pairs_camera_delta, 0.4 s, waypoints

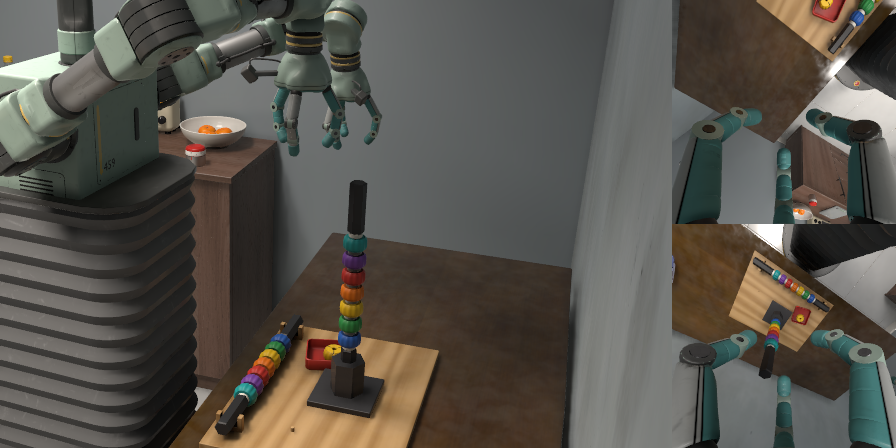R -57 -141 1455, -4 93 38, 25 -36 90, 70, tips 0 -43 147, 37 21 147, -37 21 146. L 28 -181 1793, 6 88 48, -68 39 -63, 58, tips 0 37 147, 32 -19 147, -32 -19 147. Base. Camera 925, 5 -92 -38

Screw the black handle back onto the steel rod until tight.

R: position x=-2 y=+0 z=+1 rotation rx=+0.1 ry=-0.2 rz=+0.2 grip=+1 thumb thumb_x=+0 thumb_y=+0 thumb_z=+0 index index_x=+0 index_y=+0 index_z=+0 middle middle_x=+0 middle_y=+0 middle_z=+0 | L: position x=+1 y=+1 z=+0 rotation rx=+0.0 ry=+0.5 rz=+0.1 grip=-1 thumb thumb_x=+0 thumb_y=+0 thumb_z=+0 index index_x=+0 index_y=+1 index_z=+0 middle middle_x=+0 middle_y=+0 middle_z=+0 | base forward=+0 left=+0 turn_left=+0.0
